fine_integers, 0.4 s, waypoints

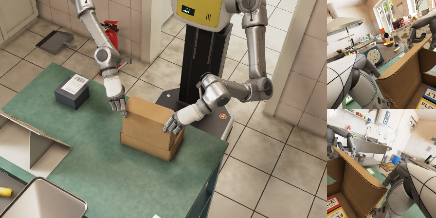R 738 -54 1024, 8 37 -92, 84 47 26, 31, tips 13 18 134, 16 83 136, 7 47 80, -11 43 71. L 733 154 1025, 10 -37 -92, -87 42 -27, 30, tips 13 -18 134, 17 -82 135, 7 -47 80, -11 -43 72. Base. Camera 1736 526 2362, -61 -25 -75, -43 90 5
73849,-5420,102448,-14570,-25924,-5628,3114,1319,1791,13434,1593,8319,13550,710,4731,8015,-1061,4323,7101,73277,15426,102465,15367,-25585,5735,3018,1326,-1813,13397,1666,-8234,13539,694,-4667,7995,-1104,-4323,7151,0,0,0

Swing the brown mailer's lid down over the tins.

70551,-5124,100808,-14541,-26980,-6992,3009,1320,1899,13334,1580,8357,13506,713,4703,7941,-1065,4353,7059,70075,14888,100906,15486,-26607,7029,2965,1334,-1834,13395,1668,-8252,13541,695,-4667,7918,-1104,-4323,7161,-6,20,-2
